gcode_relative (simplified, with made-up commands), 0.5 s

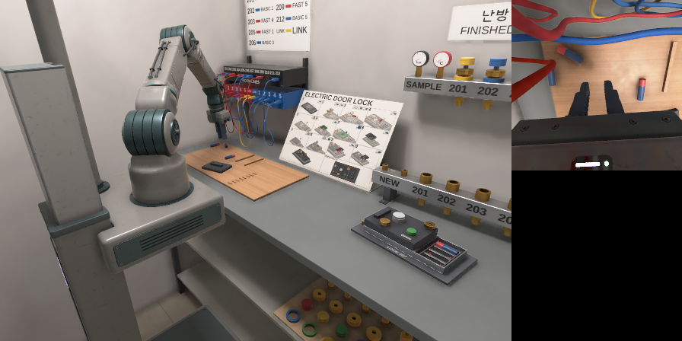R 539 430 84, 11 -2 -99, 5 -100 2, 22. Base. Camera -220 -750 511, 57 72 -40, 77 -64 -5

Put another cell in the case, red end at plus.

G91 G1 X6.8 Y82.0 Z-26.6 A0.9 B-0.4 C-6.9 S22.0
